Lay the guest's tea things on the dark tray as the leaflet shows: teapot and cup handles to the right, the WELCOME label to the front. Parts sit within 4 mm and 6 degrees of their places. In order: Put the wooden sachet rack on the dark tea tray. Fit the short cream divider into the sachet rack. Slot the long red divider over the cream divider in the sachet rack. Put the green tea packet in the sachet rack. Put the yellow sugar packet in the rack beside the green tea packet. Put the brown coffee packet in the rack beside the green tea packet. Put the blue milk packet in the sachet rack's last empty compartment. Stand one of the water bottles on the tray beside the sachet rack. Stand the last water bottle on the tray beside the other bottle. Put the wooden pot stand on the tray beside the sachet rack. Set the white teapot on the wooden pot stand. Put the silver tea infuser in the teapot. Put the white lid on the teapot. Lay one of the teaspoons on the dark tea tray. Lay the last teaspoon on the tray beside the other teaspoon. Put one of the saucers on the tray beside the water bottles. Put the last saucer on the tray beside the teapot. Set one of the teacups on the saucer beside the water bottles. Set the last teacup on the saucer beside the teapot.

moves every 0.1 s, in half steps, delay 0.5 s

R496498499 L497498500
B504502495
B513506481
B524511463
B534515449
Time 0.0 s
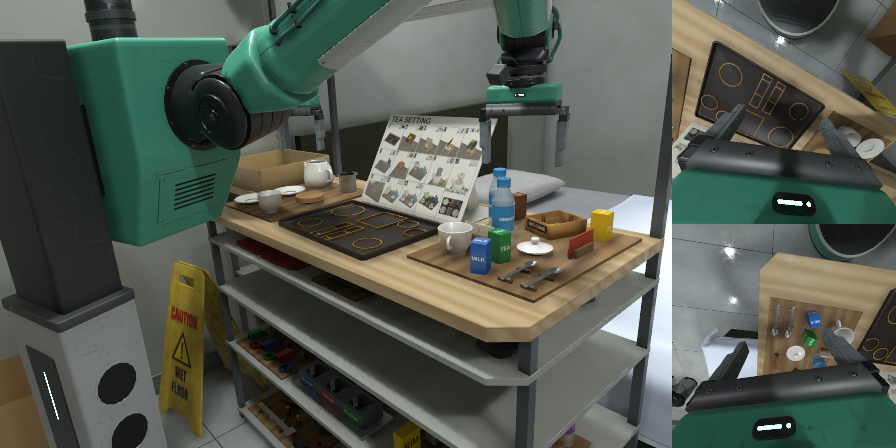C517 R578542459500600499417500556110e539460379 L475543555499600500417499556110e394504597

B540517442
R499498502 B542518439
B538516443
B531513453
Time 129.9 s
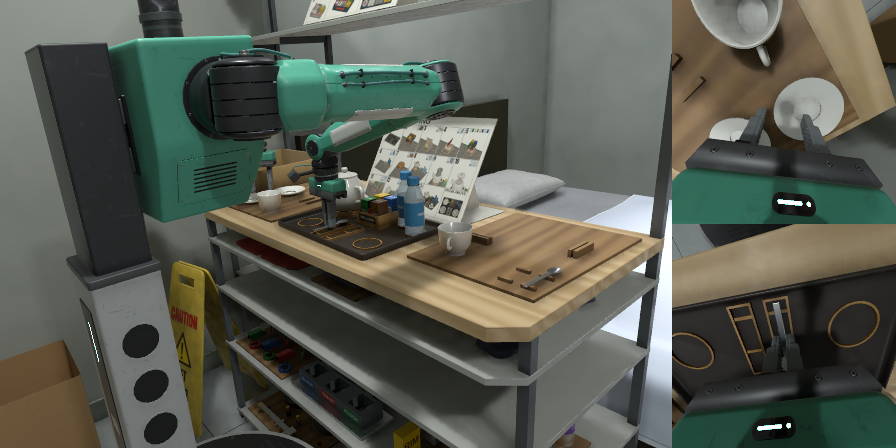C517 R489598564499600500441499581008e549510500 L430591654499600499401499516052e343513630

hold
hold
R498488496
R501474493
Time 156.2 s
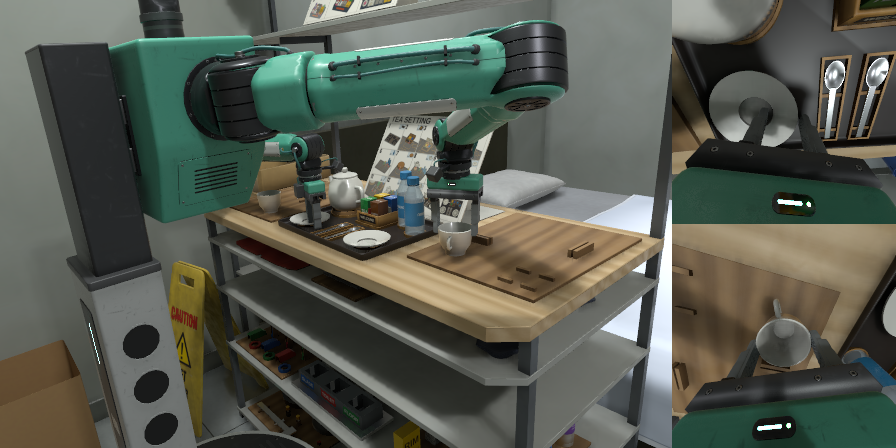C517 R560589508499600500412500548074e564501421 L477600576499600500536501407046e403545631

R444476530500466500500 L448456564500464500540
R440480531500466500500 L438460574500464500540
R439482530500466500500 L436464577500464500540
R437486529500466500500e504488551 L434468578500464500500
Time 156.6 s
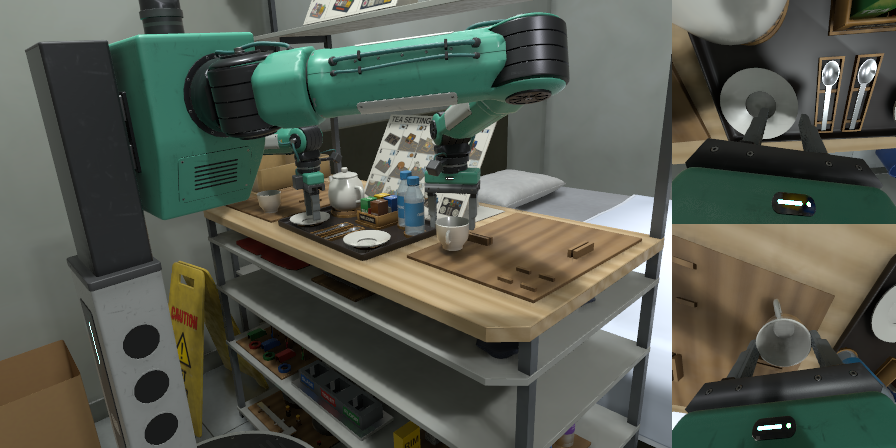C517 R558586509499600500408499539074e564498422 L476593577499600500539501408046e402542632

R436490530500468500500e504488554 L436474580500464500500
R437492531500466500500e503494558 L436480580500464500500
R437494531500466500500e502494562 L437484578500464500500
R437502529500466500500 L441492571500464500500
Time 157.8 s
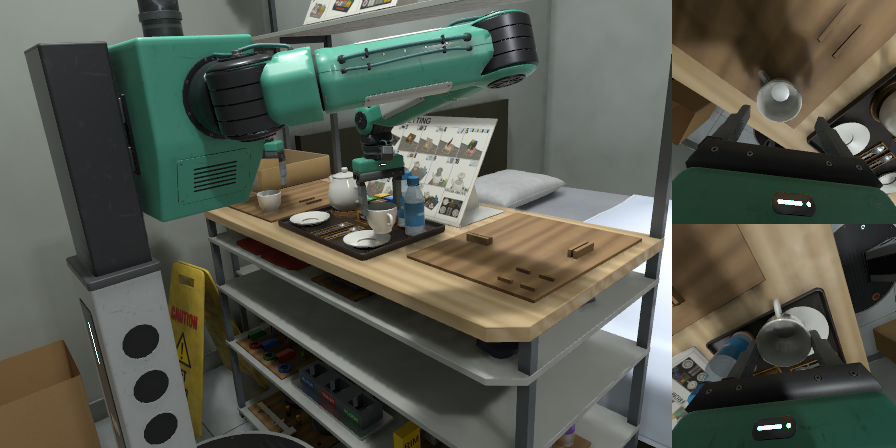C517 R519580529500600500407500463074e566495454 L441579622499600500594500465097e349519632

hold
hold
hold
R500498497500498500500
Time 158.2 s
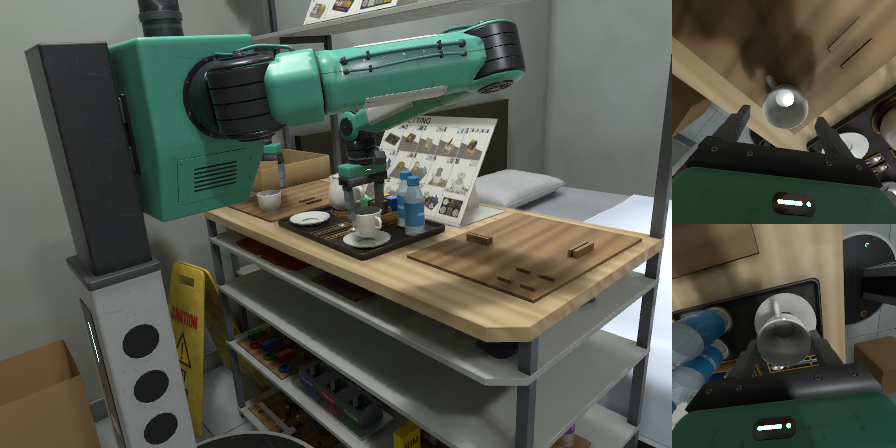C517 R512584533500600500418500443074e565497463 L439581624500600499595500470097e347519631

L501498496
hold
hold
R500498497
hold
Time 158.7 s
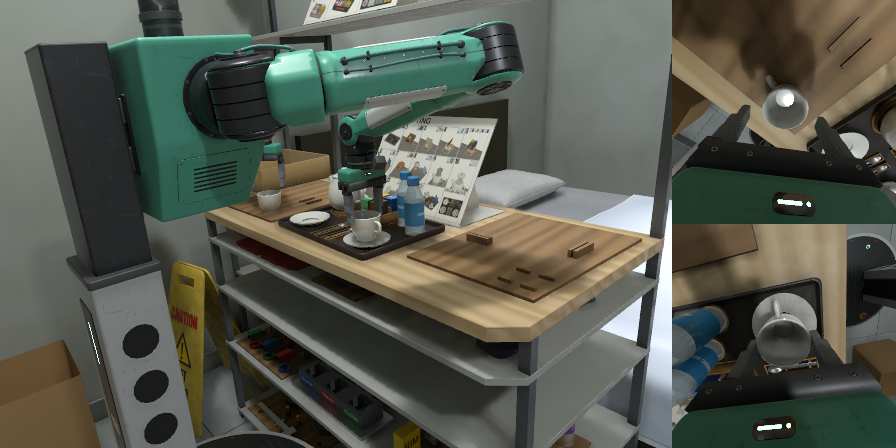C517 R511586533500600500418500442074e565497464 L440581624499600499595500470097e347519631

hold
R500500494501500501500
R501504493 L498502496
R500506494 L500518497501498501500
R500508497 L501536499501496501500
R501508499 L501538499
R500508497 L500528497
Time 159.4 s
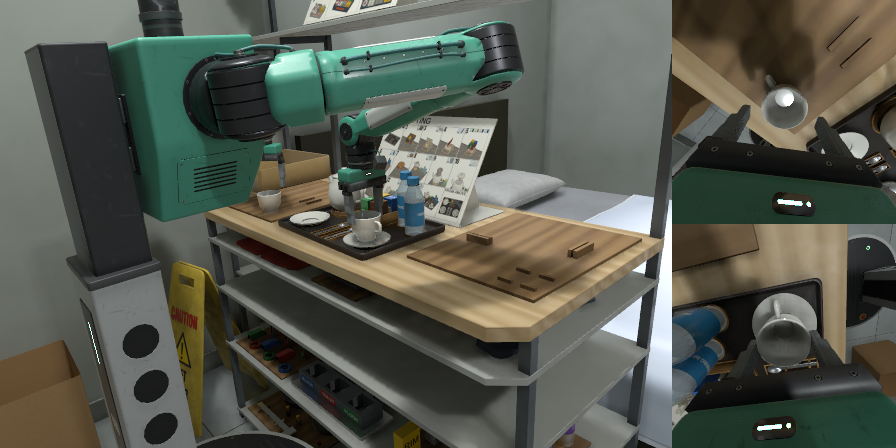C517 R511586533500600500419499442074e565497464 L440581623499600499595500470097e348519632

L498514496
hold
hold
R499500499500500500514 L500498497501500499460
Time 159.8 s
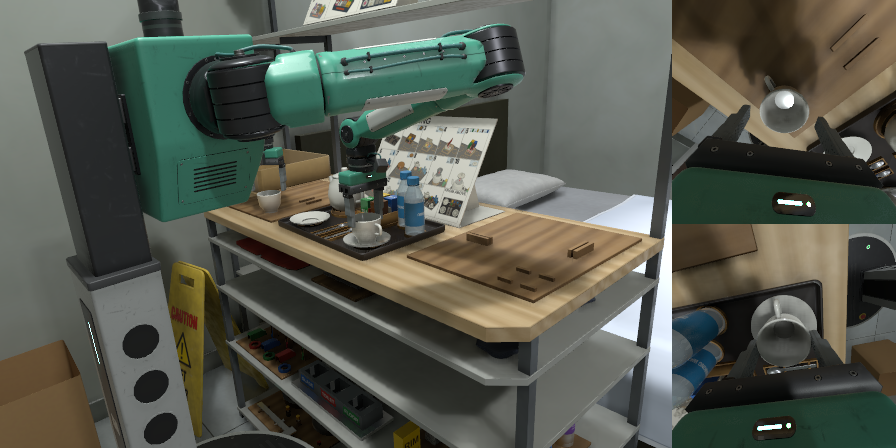C517 R511587532499600500419499442074e565499464 L440585623499600500596501471097e348520632

L500498497501500499460
L500498497500500500460
R500500497 L500498497500500500460
R500496497 L500496497500500500490
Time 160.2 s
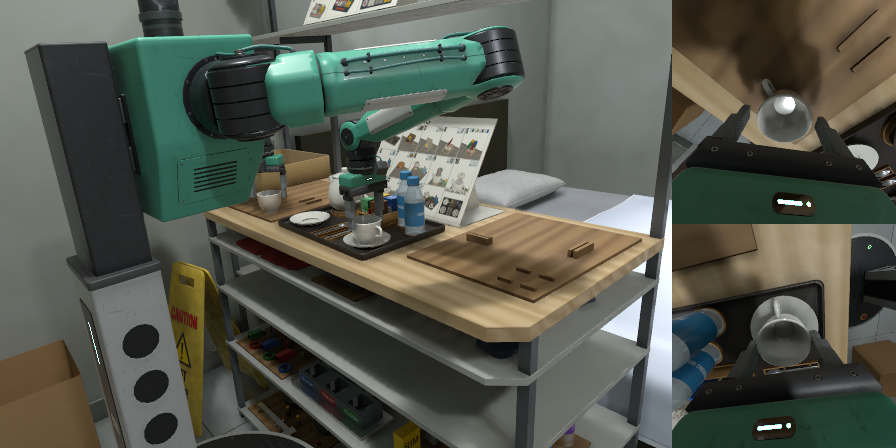C517 R511589532499600500419500442074e565499464 L440589623499600500596501472097e349522632

R500478497 L501486496500506500490
R501458496501502501500 L503478494500516500490
R502450486500512500500 L504480493500526500500
R505448474500520500500 L508484488500532500500
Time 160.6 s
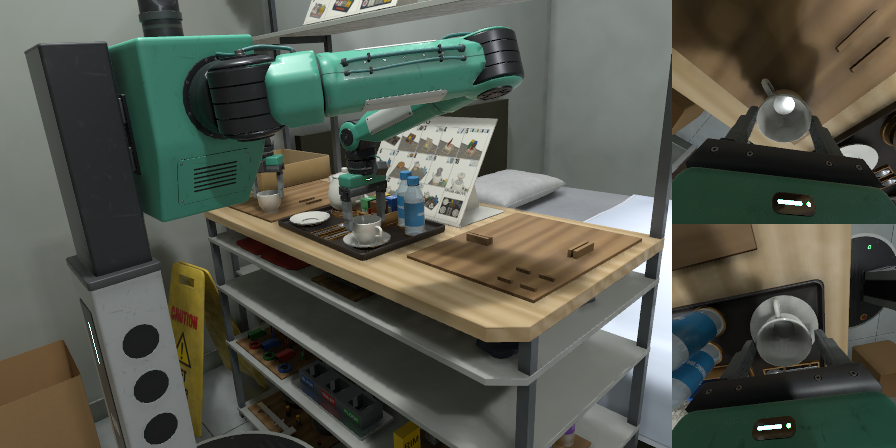C517 R511589532499600500419499442088e565499464 L440589623499600500596501472075e349521631

R512444461500526500500 L511486486500536500500
R517442447500530500500e502464433 L514486483500538500500e517500508
R518440440500532500500 L515486481500536500500
R518442437500532500500 L515488478500536500500
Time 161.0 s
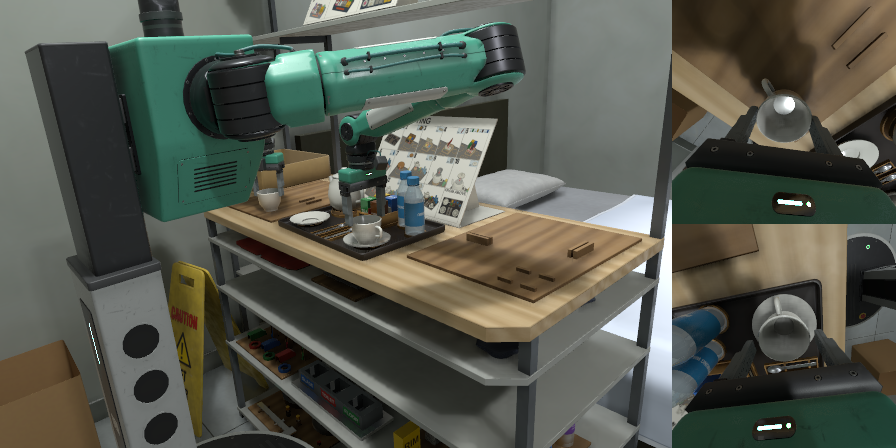C517 R512584532499600500418499442088e565497462 L440587623499600500594501466075e349521632

R520446439500532500500 L515490478500538500500
R521452437499532501500 L518488478501538499500
R520460439499530501500 L518488478501536499500
R517468442499530499500e487488427 L516490477500536500500
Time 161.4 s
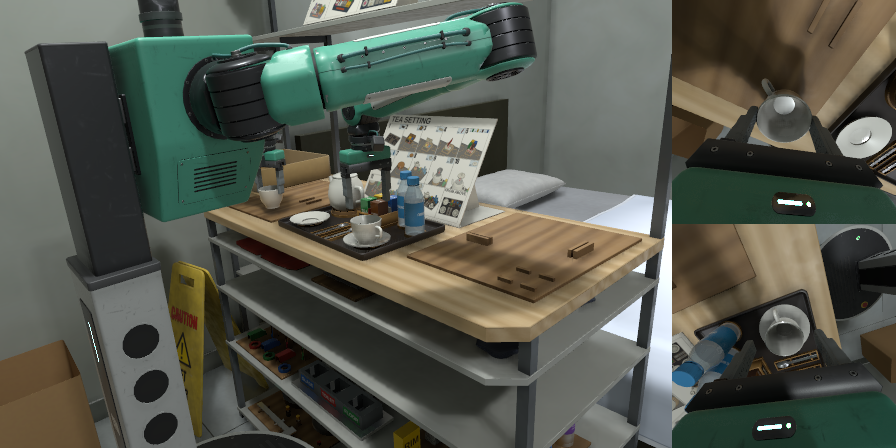C517 R514572525499600500409500458088e566490452 L443585621499600500582500442075e351521633

R513476452499532499500 L516490477500536500500
R510486463499530501500 L518490478500536500500
R505494480499516501500 L519492477500536500500
L519494477500536500500
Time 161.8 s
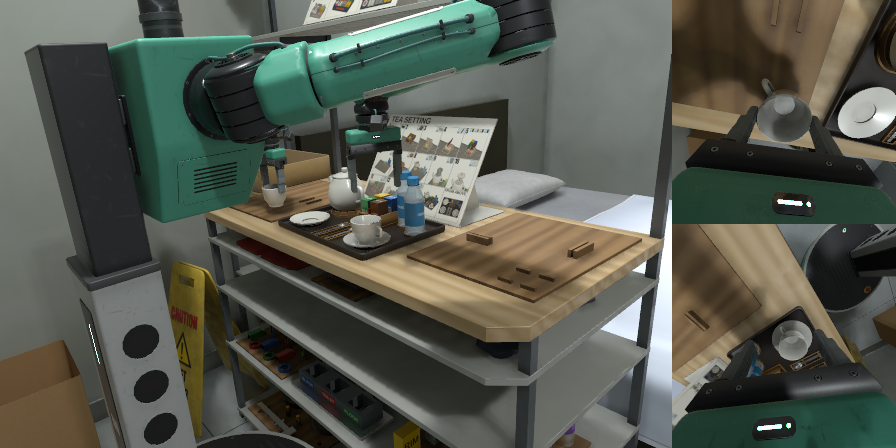C517 R518561511499600501402499482088e565486432 L446583617500600500562500422075e355522634

R499498499 L519494477500538500500
L518494475500538500500
L518494475500536500500
L518494475500536500500
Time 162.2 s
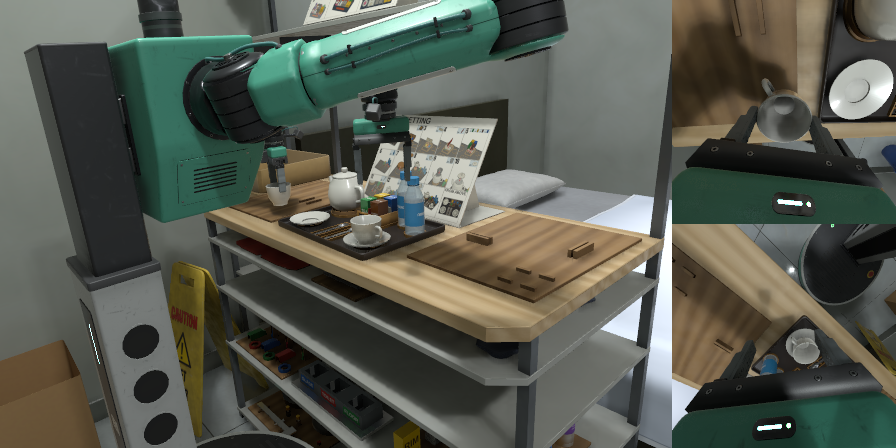C517 R522555501499600500400499505088e562485418 L450581612500600500538500407075e360524635

L518494475500536500500
L518496475501538499500e534498505
L519498477501538499500e534500505
L519498477500536500500
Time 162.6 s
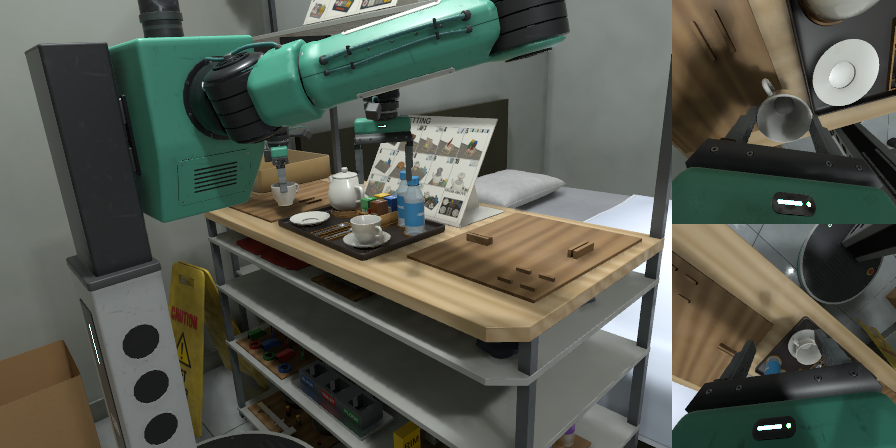C517 R522555500499600500400499507088e561485417 L455580607500600500510500400075e367526637

L518498475500536500500
L518498475500536500500
L516500477500536500500
L518500478500536500500
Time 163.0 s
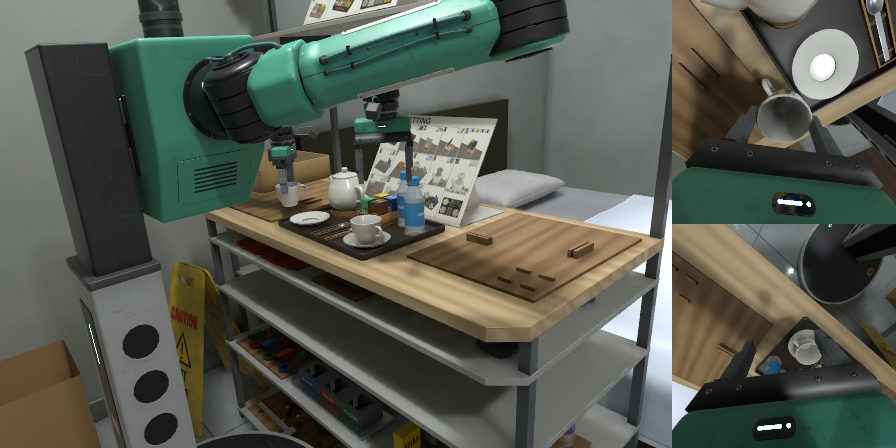C517 R522555500499600500400499507088e561485417 L459579602500600501481500402075e373527638

L518500478500536500500
L516502477500538500500
L516502477500538500500
L516502480500536500500
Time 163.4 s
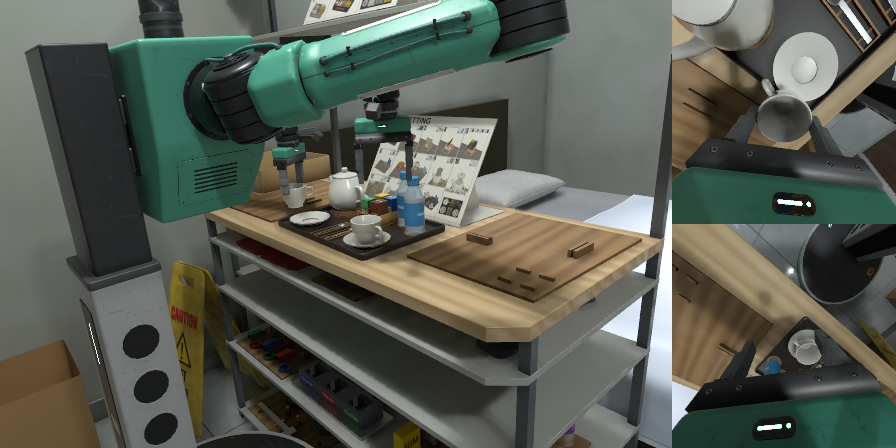C517 R522555500499600500400499507088e561485417 L463579597500600501455500411075e380528638

L515504481500536500500
L514504480500536500500
L512504481500536500500
L512504484499536499500
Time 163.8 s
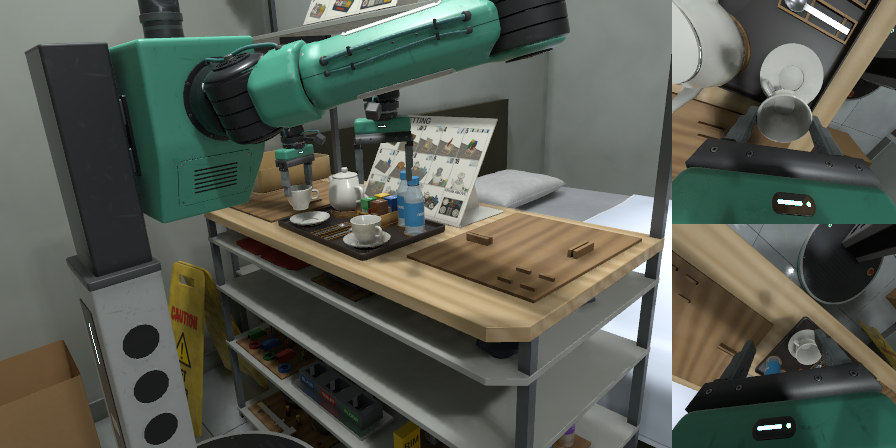C517 R522555500499600500400499507088e561485417 L467580592499600500431500427075e387530638

L510504487499536499500
L505506489500536500500
L501514493500526500500
L500520497500514500500
